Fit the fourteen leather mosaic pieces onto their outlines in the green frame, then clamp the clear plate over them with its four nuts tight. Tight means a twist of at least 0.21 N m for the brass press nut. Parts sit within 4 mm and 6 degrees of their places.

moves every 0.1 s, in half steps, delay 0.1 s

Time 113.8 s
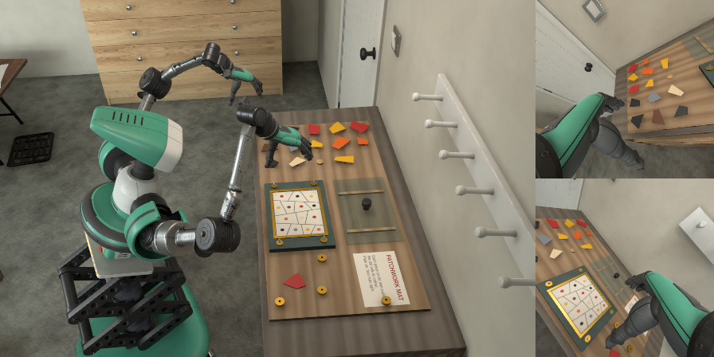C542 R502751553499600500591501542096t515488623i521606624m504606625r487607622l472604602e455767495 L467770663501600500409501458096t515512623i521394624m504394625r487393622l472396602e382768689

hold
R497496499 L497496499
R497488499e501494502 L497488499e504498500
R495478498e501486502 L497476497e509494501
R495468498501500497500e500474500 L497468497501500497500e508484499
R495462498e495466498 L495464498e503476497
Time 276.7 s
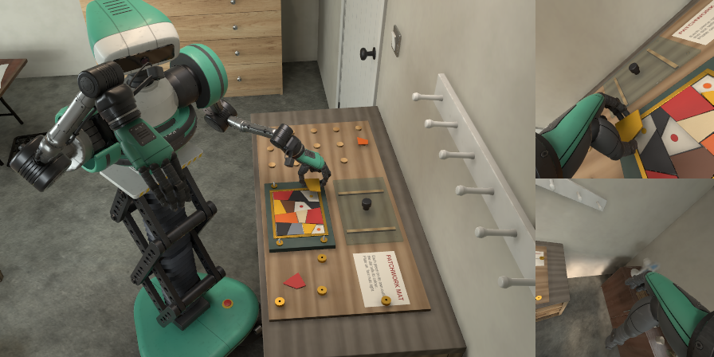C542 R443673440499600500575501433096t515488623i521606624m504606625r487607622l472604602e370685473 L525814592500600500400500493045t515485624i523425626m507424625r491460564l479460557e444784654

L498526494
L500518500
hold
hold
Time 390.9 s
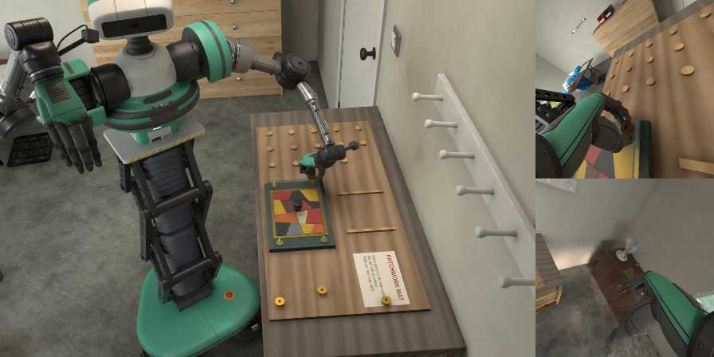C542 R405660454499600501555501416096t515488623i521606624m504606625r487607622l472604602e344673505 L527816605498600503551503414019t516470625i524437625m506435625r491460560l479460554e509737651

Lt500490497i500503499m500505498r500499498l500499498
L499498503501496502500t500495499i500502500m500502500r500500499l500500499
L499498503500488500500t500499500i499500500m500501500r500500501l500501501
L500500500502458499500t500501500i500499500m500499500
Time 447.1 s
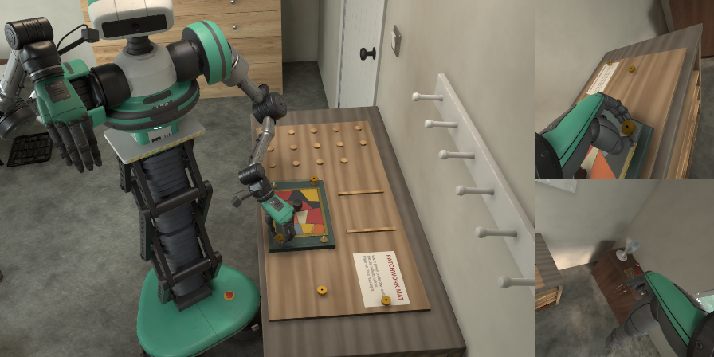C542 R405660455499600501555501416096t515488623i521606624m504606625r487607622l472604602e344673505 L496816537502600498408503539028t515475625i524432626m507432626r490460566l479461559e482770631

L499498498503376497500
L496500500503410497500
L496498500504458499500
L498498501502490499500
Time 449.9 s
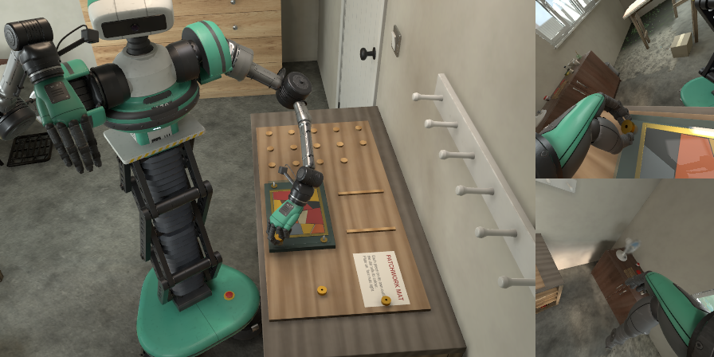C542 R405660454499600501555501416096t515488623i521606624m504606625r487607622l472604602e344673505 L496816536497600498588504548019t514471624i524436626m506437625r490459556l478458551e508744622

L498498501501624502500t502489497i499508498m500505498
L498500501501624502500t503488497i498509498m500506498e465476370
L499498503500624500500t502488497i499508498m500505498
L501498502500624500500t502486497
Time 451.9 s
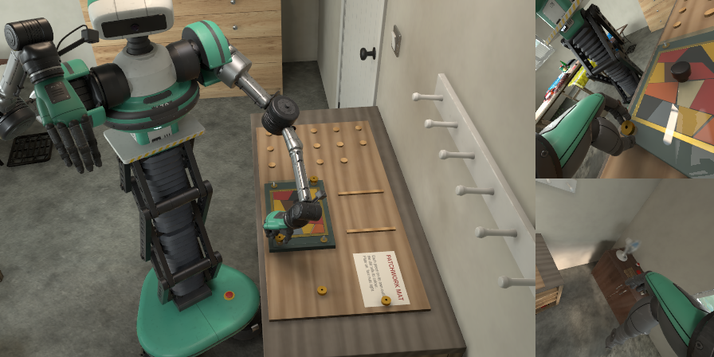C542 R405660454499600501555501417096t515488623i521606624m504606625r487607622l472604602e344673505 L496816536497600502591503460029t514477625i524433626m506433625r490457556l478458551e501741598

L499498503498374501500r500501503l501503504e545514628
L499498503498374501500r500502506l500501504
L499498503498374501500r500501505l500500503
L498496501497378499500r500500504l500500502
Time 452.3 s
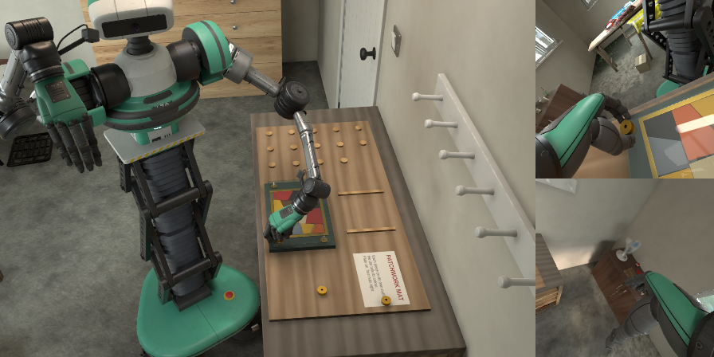C542 R405660455499600501555501417096t515488623i521606624m504606625r487607622l472604602e344673505 L496816537497600499583503555028t515475625i524432626m506432625r490460563l478460556e509743624

L498496501497392499500t500499500r500500502l500500502e515476591
L496498501497410499500m501500500r500500502
L496498500498420501500l501500502e499492550
L493498499498422501500e482522546
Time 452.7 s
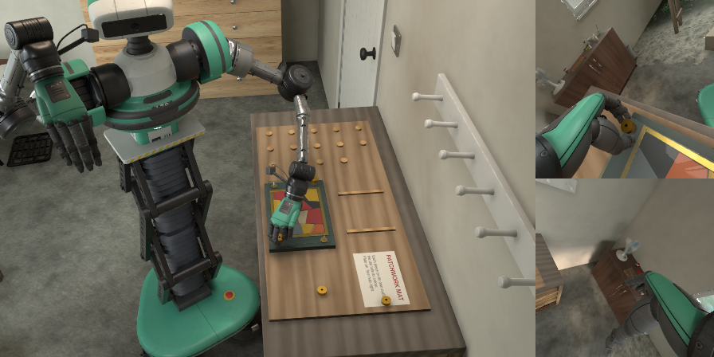C542 R405660454499600501555501416096t515488623i521606624m504606625r487607622l472604602e344673505 L496816537499600497534503594028t515474625i524432626m507432625r490459565l479460558e511740638

L496498500498420501500r500500501e467542541
L496500500499418498500l500500501
L497498499501410497500
L499498498499396498500m499500500
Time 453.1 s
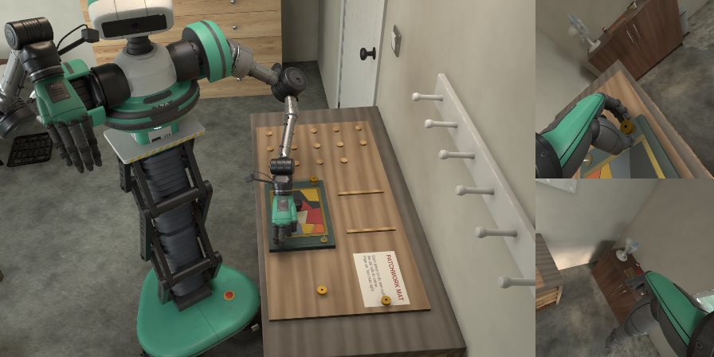C542 R405660455499600501555501416096t515488623i521606624m504606625r487607622l472604602e344673505 L496816537500600497483503598028t515474625i524432626m507432625r490460566l479460559e504749645

L501498497499384496500
L499498498500378496500
L499498498501374497500
L499500498502372499500e409566401
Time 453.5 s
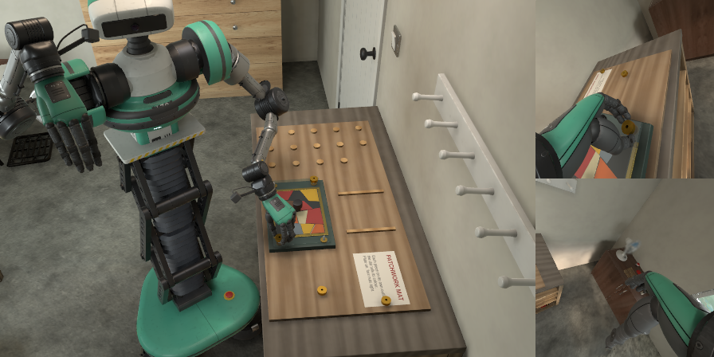C542 R405660455499600501555501416096t515488623i521606624m504606625r487607622l472604602e344673505 L496815537503600497415504553028t515474625i524431626m506432625r490460566l479460559e486767637

L497500499502374499500
L499500498504374499500
L496500500504400499500
L496498500504448499500
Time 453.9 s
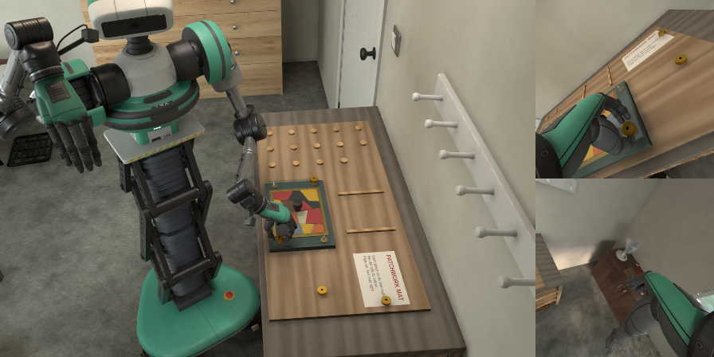C542 R405660454499600501555501416096t515488623i521606624m504606625r487607622l472604602e344673505 L496816537504600500405504468029t514475625i524432626m506432625r490460566l479460559e470773616

Lt501499499
hold
hold
L498500501500502500500i500506500m501505500
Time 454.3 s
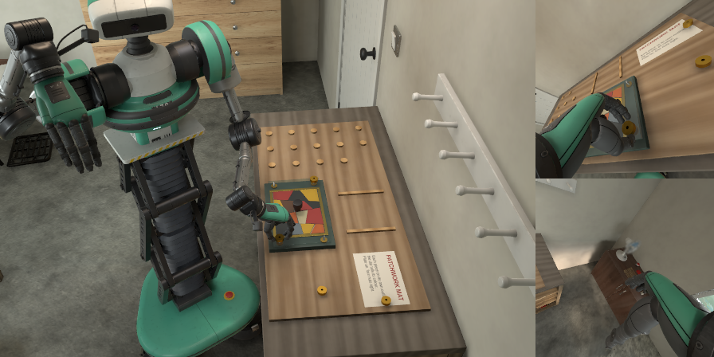C542 R405660455499600501555501416096t515488623i521606624m504606625r487607622l472604602e344673505 L496815537504600501406504466028t515475624i524432626m506432625r490460566l479460559e468773614

L497502499500506500500t500501500
L497502499500516500500i500506500m500505500
L498500501501532502500i500501500m500505500e525498529
L499500503501566502500t500497500i500503499m500502499
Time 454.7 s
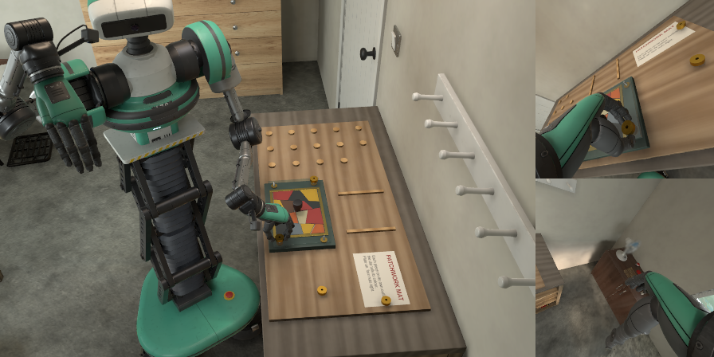C542 R405660454499600501555501416096t515488623i521606624m504606625r487607622l472604602e344673505 L496816537504600501403504477025t515476624i524436626m506437626r490460566l479460559e471773617

L498500501499602503500t501492499i499505498m500503498r500500498l500500499
L498500501498620501500t501488497i499507497m500505497r500500497l500500497e583466609
L496498501498624501500t501489497i499508498l501500497
L496498501499624503500i499509498m499506498r500500497
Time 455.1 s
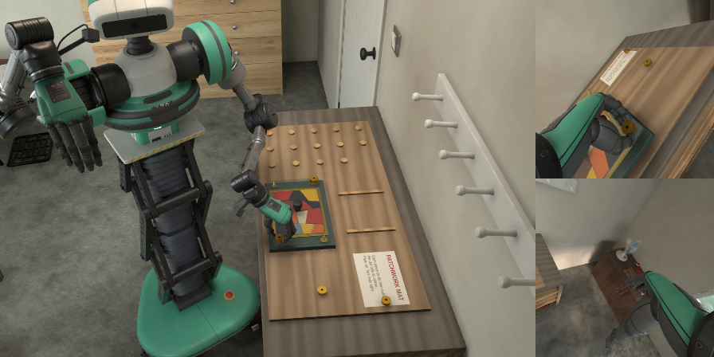C542 R405660455499600501555501417096t515488623i521606624m504606625r487607622l472604602e344673505 L496816537504600498415504553020t515472623i524436625m507438625r490460563l479460557e486767636

L496498501499622503500r500500497l501499498
L496498501499614503500i498510497l500500498e582412538
L496500501500606504500r500500497l500500498
L499500503500594504500l500500498
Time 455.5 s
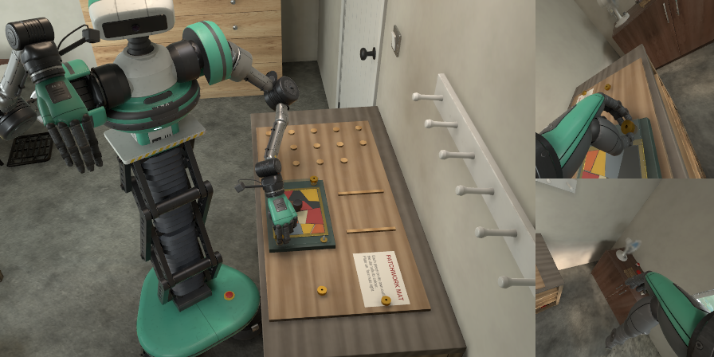C542 R405660454499600501555501416096t515488623i521606624m504606625r487607622l472604602e344673505 L496816536501600497489503599019t514471623i524436626m505438625r490460560l479460554e503750645

L499498503500584504500t502491498r500499497l500499498
L499498503499576503500
L501500502501576502500
L501500502501580502500r499499498l500499499
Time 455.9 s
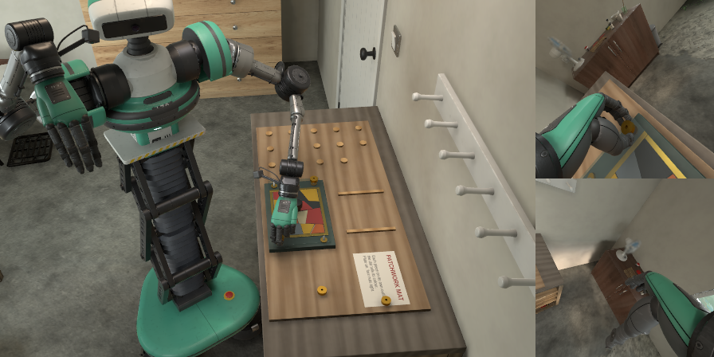C542 R405660454499600501555501416096t515488623i521606624m504606625r487607622l472604602e344673505 L496816536499600497543503590019t514472624i523436626m505438625r490459558l479459552e509742640

L499498503501584502500
L499498503501592502500
L501500502501606504500
L501498502501606504500e486506396
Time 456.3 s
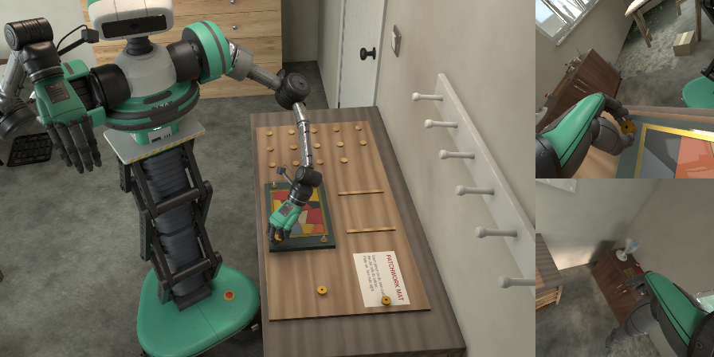C542 R405660454499600501555501416096t515488623i521606624m504606625r487607622l472604602e344673505 L496816536496600498590504542019t514472624i523436626m505438625r490458556l478458551e508745626

L499498503501582502500
L501498502501556502500
L501498502500544500500
L501498502500540500500
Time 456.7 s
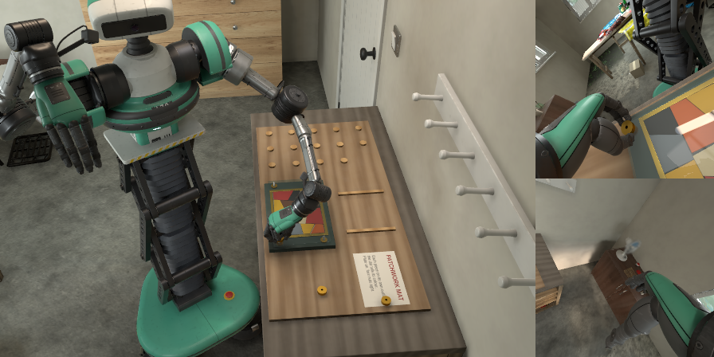C542 R405660454499600501555501416096t515488623i521606624m504606625r487607622l472604602e344673505 L496816536496600499600504503019t514472624i523437626m505438625r490458556l478458551e505745612

L501498502502540499500
L501498502502552499500e486486443
L500498500500584500500
L500498500500610500500
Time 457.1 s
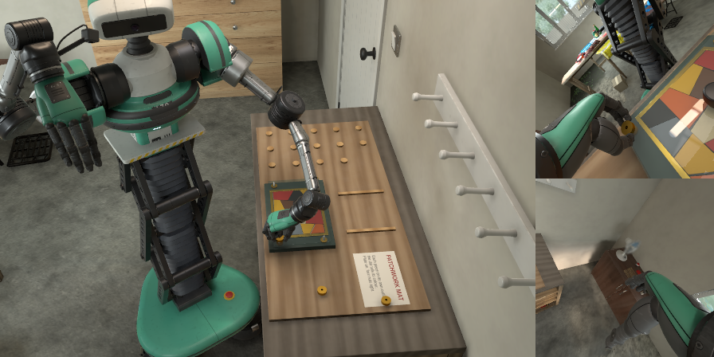C542 R405660454499600501555501416096t515488623i521606624m504606625r487607622l472604602e344673505 L496816536496600501594504465019t514472624i523437626m505438625r490458556l478458551e502743600

L500498500500622500500e457476409
L500498500500622500500
L500498500500622500500
L500498500501606502500
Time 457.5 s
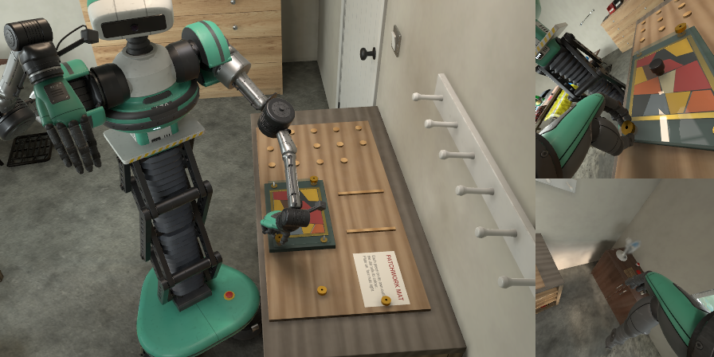C542 R405660454499600501555501416096t515488623i521606624m504606625r487607622l472604602e344673505 L496816537499600503534504406019t515472624i523437626m505439625r490458556l478458551e494739586

L500498500501560502500
L500498500500520500500
hold
hold
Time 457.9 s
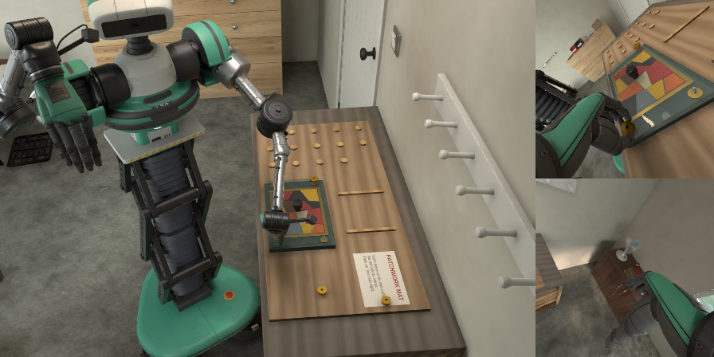C542 R405660454499600501555501417096t515488623i521606624m504606625r487607622l472604602e344673505 L496816537500600504508504400019t515472624i523437626m505439625r490458556l478458551e494738585

L500498500500490500500t500494499i500505499m500502499r500499500
L500498500500474500500t500499500i500501500m500501500r500499500
L500498500500438500500t500501500i500499500m500499500r500501500
L500500500500400500500t501501500i499498500m500499500r500501500e511506517
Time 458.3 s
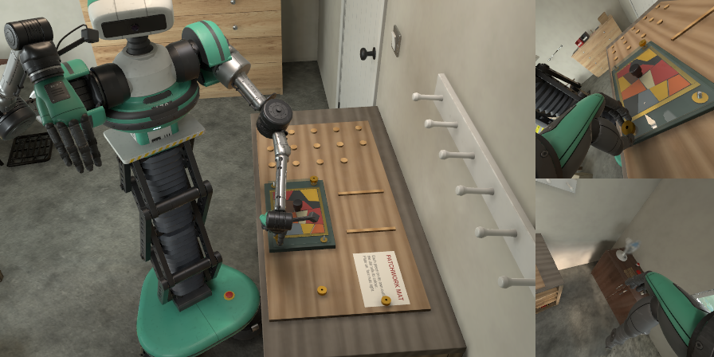C542 R405660454499600501555501416096t515488623i521606624m504606625r487607622l472604602e344673505 L496816536499600504528504404022t514474624i524436626m505438625r490458556l478458551e494739586

L503500501500380500500t501502500i499498500m500498500
L503500501500374500500i500498500
L501500504500374500500
L501500504500374500500t500499500i500498500m500498500r500500501l500501501e550518614
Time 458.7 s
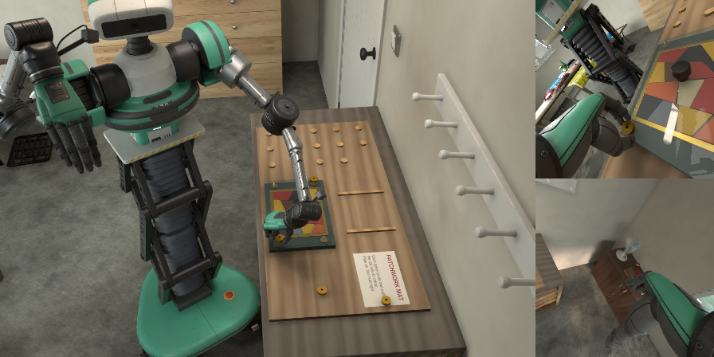C542 R405660454499600501555501416096t515488623i521606624m504606625r487607622l472604602e344673505 L496816536497600502591504459026t515475624i523434626m505436625r490459556l478458551e501742598

L499500503500374500500m500497500r500500502
L499498503500374500500
L499498503500374500500l500500501
L499498503497376499500r500500503l501502502e521484623
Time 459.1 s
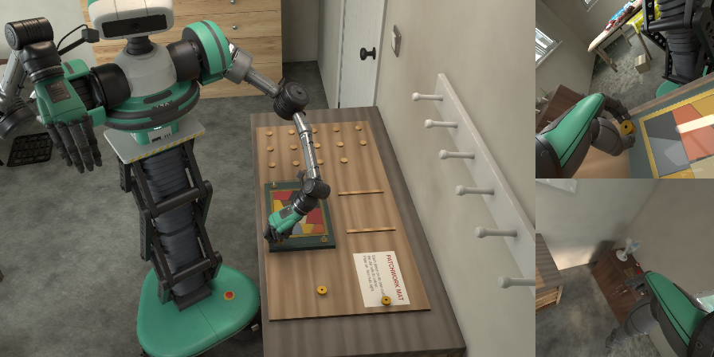C542 R405660454499600501555501416096t515488623i521606624m504606625r487607622l472604602e344673505 L496816537497600500589503545027t515474624i523432626m505433625r490459558l478459553e508744623

L496498501497390499500m501499500r500500504l501502503
L496498501497406499500
L496498500498418501500r500500502e496496553
L496498500498422501500r500500502l500500502e484514545
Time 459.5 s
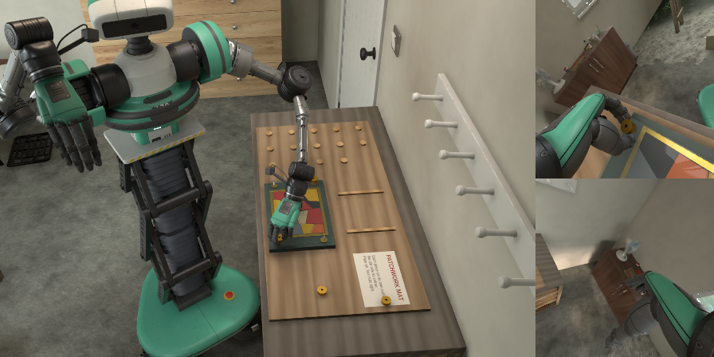C542 R405660455499600501555501417096t515488623i521606624m504606625r487607622l472604602e344673505 L496816537499600497539503592027t515474624i523432626m506432625r490459562l479461556e510741639

L496500501500424500500r500500502
L496500500499424498500r500500502
L496500500499414498500l501500502
L497498499499400498500r500501501
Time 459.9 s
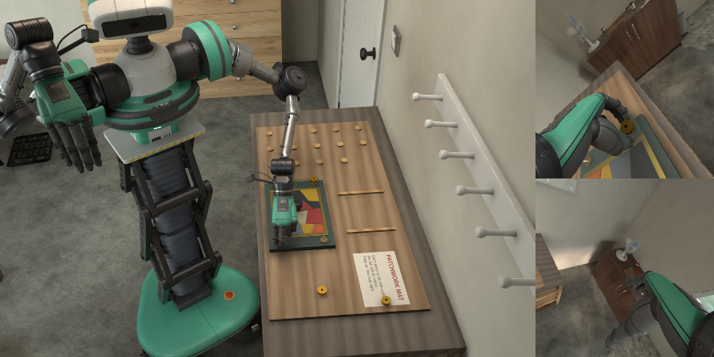C542 R405660454499600501555501416096t515488623i521606624m504606625r487607622l472604602e344673505 L496816537500600497475503597028t515474624i523432626m506432625r490459565l479461558e505747644

L499498498499386498500r500501501
L501498497501378497500r500501501
L500500500501374497500l500500501
L498502501503374497500
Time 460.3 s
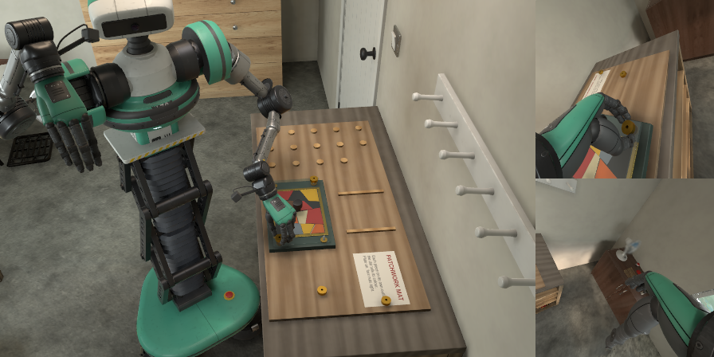C542 R405660455499600501555501416096t515488623i521606624m504606625r487607622l472604602e344673505 L496815537502600497416503555028t515474624i523432626m506432625r490460566l479461559e489765637

L497502499503374497500e410554389
L499500498504372499500
L497500499504396499500
L494500500504444499500
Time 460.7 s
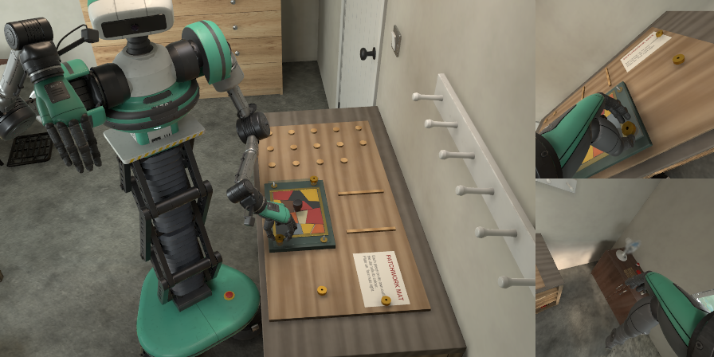C542 R405660454499600501555501416096t515488623i521606624m504606625r487607622l472604602e344673505 L496816537504600501405504469028t515475624i523432626m506432625r490460566l479461560e472773616

L496500501502482499500
hold
hold
hold
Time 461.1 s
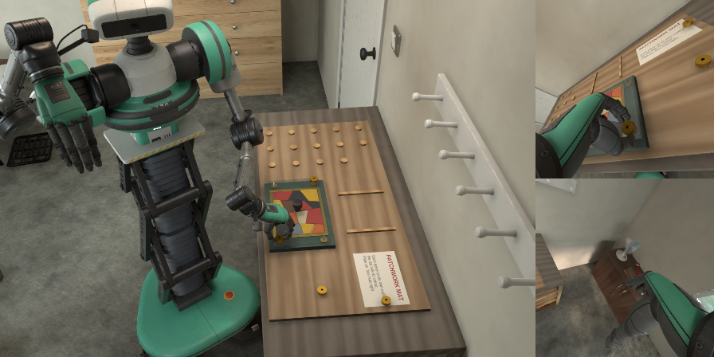C542 R405660455499600501555501416096t515488623i521606624m504606625r487607622l472604602e344673505 L496816537504600501406504466028t515475624i523432626m506432625r490460566l479461560e470773614

L500498500500502500500t500501500i501504499m500502500
L500498500500506500500i501507499m500505500
L500500500501516502500i500506500m500505500
L500500500501532502500i500505500m500505500
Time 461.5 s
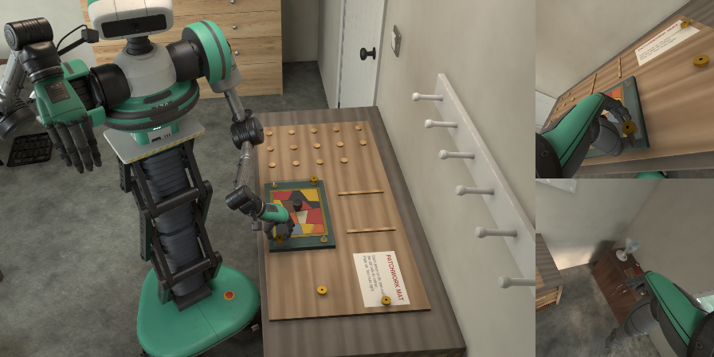C542 R405660454499600501555501416096t515488623i521606624m504606625r487607622l472604602e344673505 L496816537503600501404504474024t515475624i524437626m506436625r490460566l479461560e471773615

L498500501500566500500i500499500m500505500e546492561
L498500501500602500500t500499500i499503499m500501499
L496500501501620502500t501494499i499505498m500502498r500500499l500499499
L496500501499624503500t501490498i499508498m500504498r500500497l501500497e586442601
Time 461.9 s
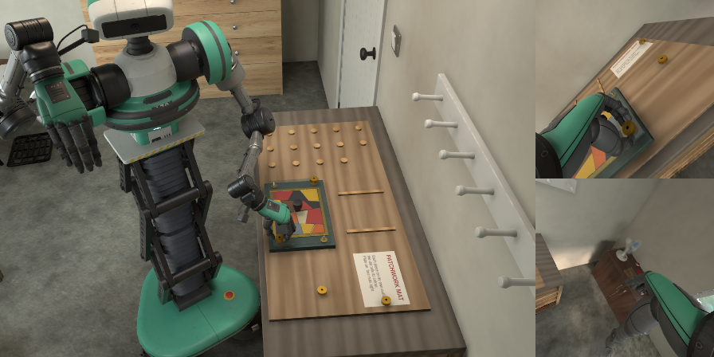C542 R405660455499600501555501417096t515488623i521606624m504606625r487607622l472604602e344673505 L496816537504600500406504533022t515474624i524437626m506437625r490460566l479461559e483769631

L496500501499624503500t501488497i499508498m500506498l501500497
L496500501499622503500i499509498r500500497l501500497
L496500501500614504500t500491498r500500497l501500497
L497500503500606504500i498509497m500507497r500500497
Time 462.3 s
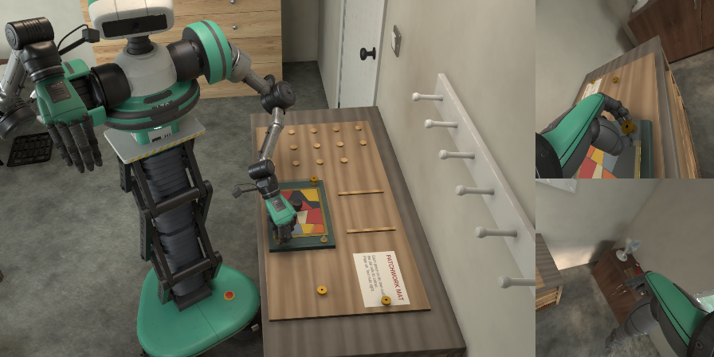C542 R405660454499600501555501416096t515488623i521606624m504606625r487607622l472604602e344673505 L496816537502600497472503596020t515472624i525437626m506437625r490460561l479461555e500753644

L499500503500594504500r500500497l500500498
L499500503500584504500t502491498r500499497l500500498
L500500504500576504500e534454471
L501500504499574503500i499508498r500499498l500499498
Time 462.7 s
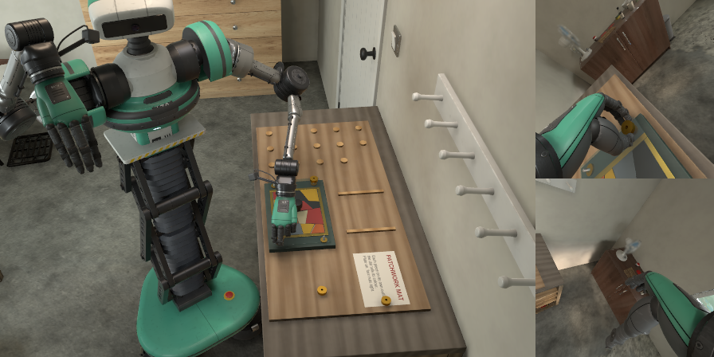C542 R405660454499600501555501416096t515488623i521606624m504606625r487607622l472604602e344673505 L496816536500600497524503597020t514472624i524437626m507437625r490460558l479461553e509741641

L501500504501578502500
L499500503501584502500
L499500503501592504500i498509497r499499499l500499499
L499500503501606504500
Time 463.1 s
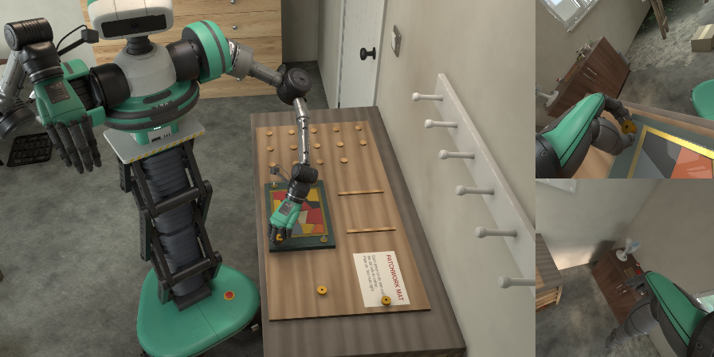C542 R405660454499600501555501416096t515488623i521606624m504606625r487607622l472604602e343673505 L496816536498600497574503567020t515472624i524437626m507437625r490459557l479460551e510742631

L499500503501620504500
L501500502501626502500r500498499l500499500
L501500502501624502500t502492498i499507498m499506498e469486368
L501500502501624502500t501494499i499506499m499504499
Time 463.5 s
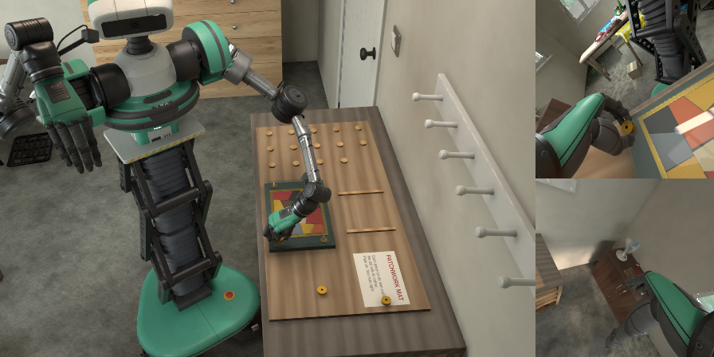C542 R405660454499600501555501416096t515488623i521606624m504606625r487607622l472604602e344673505 L496816536496600500599504488020t515473624i524438625m506438625r490457556l478458551e504743606

L501498502500624500500
L500498500500624500500t501493499i499506498e454476406
L500500500500624500500
L500498500500624500500
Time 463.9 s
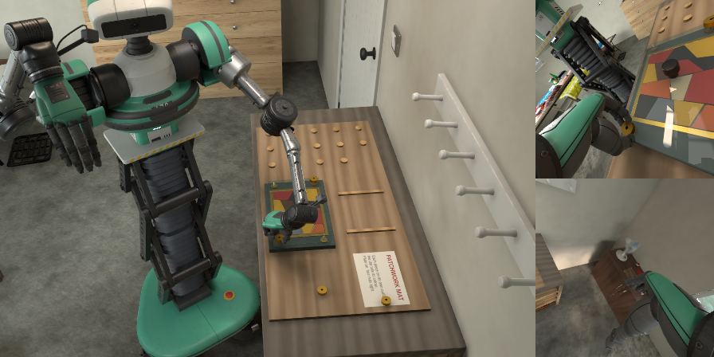C542 R405660454499600501555501417096t515488623i521606624m504606625r487607622l472604602e344673505 L496816537498600503554504416021t515474624i523438626m506438625r490457556l478458551e495739588

L498498501501604502500
L498500501503560501500t501491498
Lt500490497
hold
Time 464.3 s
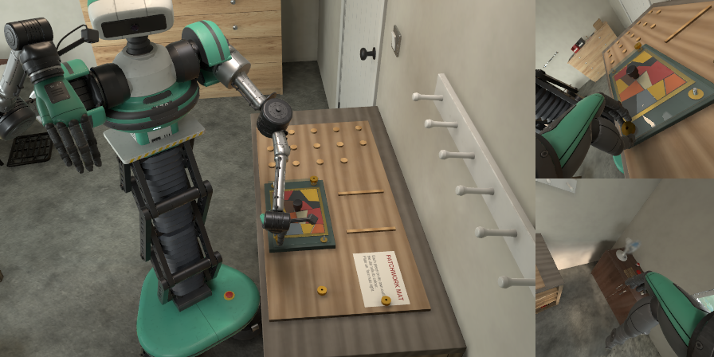C542 R405660454499600501555501417096t515488623i521606624m504606625r487607622l472604602e344673505 L496816537499600505508505400020t515474624i523438625m506439625r490457556l478458551e494738585

hold
L500498500500490500500t500494499i500504499m500502499
L500498500500476500500t500499500i500501500m500501500
L500500500499438498500t500501500i500499500m500499500
